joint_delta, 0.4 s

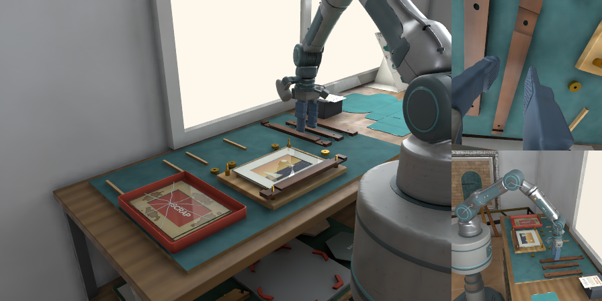R joints 13 49 87 6 46 -29, 635 -116 56, -2 8 -100, -21 97 8, 43. Torso joints 227. Base. Camera -416 672 557, 83 -39 -40, -45 -89 -6

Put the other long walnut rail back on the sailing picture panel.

R504531490502480493496
